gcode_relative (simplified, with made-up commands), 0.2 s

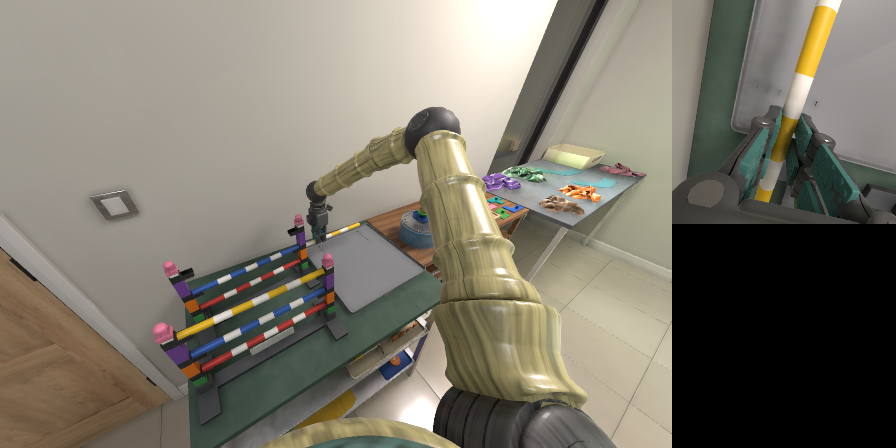R 849 -383 112, 0 0 -100, -100 -4 0, 17. Base. Camera 127 -46 744, 71 -42 -57, -51 -86 0

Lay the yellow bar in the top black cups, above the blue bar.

G91 G1 X10.7 Y42.4 Z17.7 A0.0 B0.0 C0.2 S10.1
